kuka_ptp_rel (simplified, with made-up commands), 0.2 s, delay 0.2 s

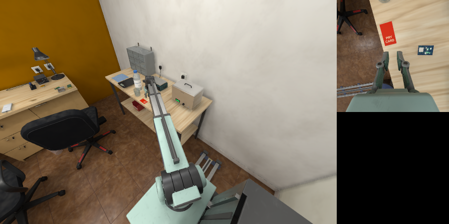R joints 32 91 185 119 10 -73 159, 781 -406 108, 36 -2 -93, -20 -98 -5, 21. Torso joints 615. Camera 10 111 806, 48 -51 -72, -73 -68 0

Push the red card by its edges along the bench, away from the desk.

PTP_REL {A1 -0.79, A2 -1.49, A3 10.2, A4 10.9, A5 1.62, A6 2.93, A7 -3.21}
